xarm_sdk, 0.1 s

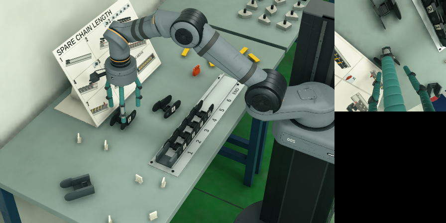R 225 -582 63, 0 0 -100, -1 100 0, 90. Base. Camera 1333 216 1272, -65 -37 -67, -49 87 0
arm.set_servo_cartesian([224.8, -582.1, 62.7, 179.8, 0.0, -179.6])
arm.set_gripper_position(598)
base.move(0.0, 0.0, 0.0)

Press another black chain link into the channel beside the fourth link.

arm.set_servo_cartesian([222.9, -582.9, 46.8, 180.5, -0.2, -179.9])
